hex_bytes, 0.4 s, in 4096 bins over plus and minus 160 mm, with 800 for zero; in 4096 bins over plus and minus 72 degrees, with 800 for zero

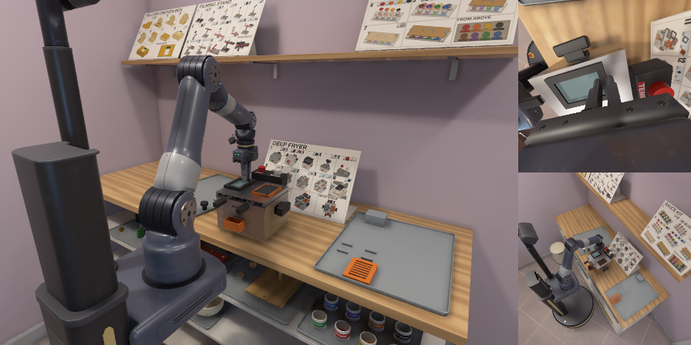R -51 390 1131, 0 100 0, 51 0 86, 11. Base. Camera 563, 0 31 95, 100 0 0

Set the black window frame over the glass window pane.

8007F380F800800800C38800800800
